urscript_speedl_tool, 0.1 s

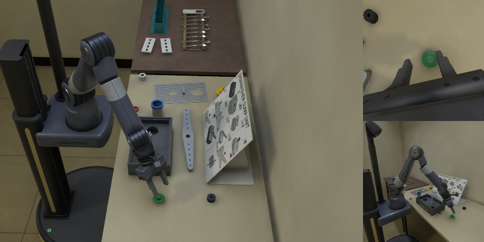R -54 1259 964, 35 90 -26, -61 1 -79, 50. Base. Camera 1332, 1 69 73, 100 -2 0

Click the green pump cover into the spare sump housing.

speedl(in_tool([-0.059, 0.028, -0.044, 0.10, 0.01, -0.18]), a=5)
rq_move(138)
set_base([0.000, 0.000, 0.00])
